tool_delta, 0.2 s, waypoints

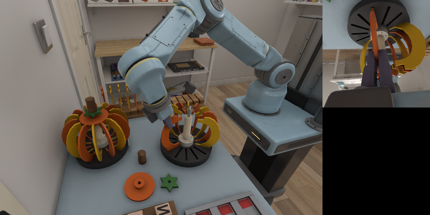R 22 318 386, 32 92 22, -56 0 83, 4. Camera 1311, 0 56 83, 100 -1 0

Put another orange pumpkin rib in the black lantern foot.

R502500506500500500496
